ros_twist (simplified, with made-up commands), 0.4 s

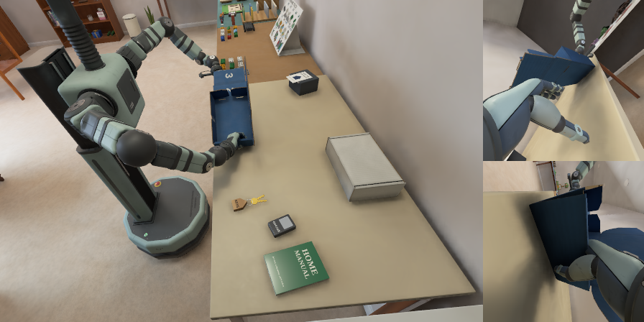R 537 -125 801, 54 33 -77, 2 91 41, 4, tips 13 39 103, 17 56 104, 4 56 104, -11 55 102. L 466 253 846, 16 -56 -81, -23 78 -59, 81, tips 12 11 103, 18 -89 104, 3 -89 105, -10 -90 103. Base. Camera 549 -844 1462, -2 69 -72, 99 -7 -9

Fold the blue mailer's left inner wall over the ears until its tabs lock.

right_twist: {linear: {x: 0.001, y: 0.006, z: 0.003}, angular: {x: -0.44, y: 0.02, z: -0.08}}
right_gripper: {position: 0.000}
right_thumb: {thumb_x: -0.003, thumb_y: -0.010, thumb_z: 0.005}
right_index: {index_x: 0.000, index_y: 0.003, index_z: 0.000}
right_middle: {middle_x: 0.000, middle_y: 0.000, middle_z: 0.000}
right_ring: {ring_x: 0.000, ring_y: 0.000, ring_z: 0.000}
left_twist: {linear: {x: 0.048, y: -0.006, z: 0.007}, angular: {x: 0.11, y: -0.03, z: -0.08}}
left_gripper: {position: 0.081}
left_thumb: {thumb_x: 0.000, thumb_y: 0.000, thumb_z: 0.000}
left_index: {index_x: 0.000, index_y: 0.000, index_z: 0.000}
left_middle: {middle_x: 0.000, middle_y: 0.000, middle_z: 0.000}
left_ring: {ring_x: 0.000, ring_y: 0.000, ring_z: 0.000}
cmd_vel: {linear: {x: 0.000, y: 0.000}, angular: {z: 0.000}}
